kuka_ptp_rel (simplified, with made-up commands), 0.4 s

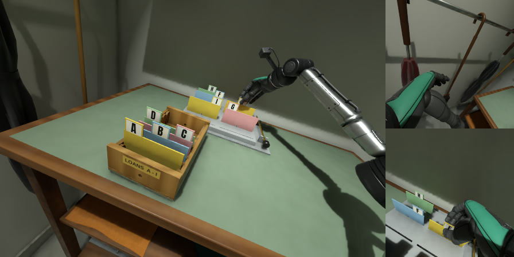R joints 131 78 -82 73 77 -67 42, 667 -569 101, 29 23 -93, 76 -65 8, 14, tips 15 32 125, 21 61 126, 4 61 125, -12 62 122, -28 64 109. L joints 118 112 -21 127 116 -88 89, 365 320 294, 51 -58 -63, -75 -67 1, 96, tips 15 12 123, 21 -106 124, 4 -106 125, -13 -107 122, -28 -104 102. Torso joints 40. Base. Head -33 9. Camera 282 -51 260, 68 -54 -50, -49 -84 24

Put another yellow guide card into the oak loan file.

R: PTP_REL {A1 -0.02, A2 -0.01, A3 -0.01, A4 -0.05, A5 0.02, A6 0.03, A7 -0.03}
R: GRIP(2.7)
R: SET_thumb({thumb_x 0.0, thumb_y 5.9, thumb_z 0.1})
R: SET_index({index_x 0.0, index_y -7.4, index_z 0.1})
R: SET_middle({middle_x 0.0, middle_y -5.0, middle_z -0.1})
R: SET_ring({ring_x 0.0, ring_y -6.0, ring_z -1.0})
R: SET_little({little_x 0.3, little_y -5.5, little_z 0.0})
L: PTP_REL {A1 -0.06, A2 -0.05, A3 0.06, A4 0.01, A5 -0.02, A6 -0.01, A7 0.04}
